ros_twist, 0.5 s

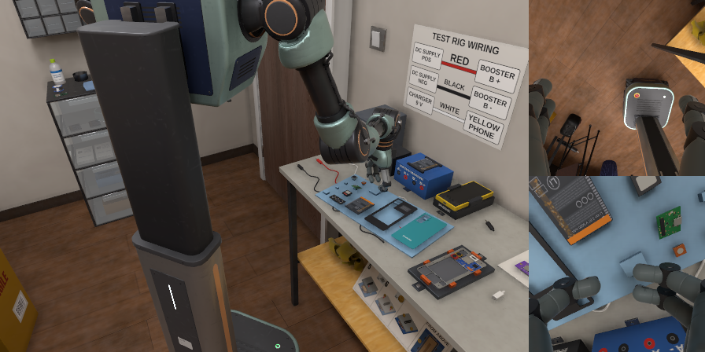R 455 -364 50, 0 0 -100, 81 58 0, 29, tips 0 -24 129, 12 22 130, -12 22 130. L 540 307 251, 0 0 -100, 0 -100 0, 126, tips 0 75 145, 12 -74 147, -12 -74 147. Base. Camera -626 -538 775, 74 41 -54, 45 -89 -6

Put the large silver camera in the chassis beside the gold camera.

right_twist: {linear: {x: 0.118, y: 0.153, z: -0.010}, angular: {x: 0.00, y: 0.01, z: 0.74}}
right_gripper: {position: 0.029}
right_thumb: {thumb_x: 0.000, thumb_y: 0.000, thumb_z: 0.000}
right_index: {index_x: 0.000, index_y: 0.000, index_z: 0.000}
right_middle: {middle_x: 0.000, middle_y: 0.000, middle_z: 0.000}
left_twist: {linear: {x: 0.000, y: 0.001, z: 0.000}, angular: {x: 0.00, y: 0.00, z: 0.00}}
left_gripper: {position: 0.126}
left_thumb: {thumb_x: 0.000, thumb_y: 0.000, thumb_z: 0.000}
left_index: {index_x: 0.000, index_y: 0.000, index_z: 0.000}
left_middle: {middle_x: 0.000, middle_y: 0.000, middle_z: 0.000}
cmd_vel: {linear: {x: 0.000, y: 0.000}, angular: {z: 0.000}}
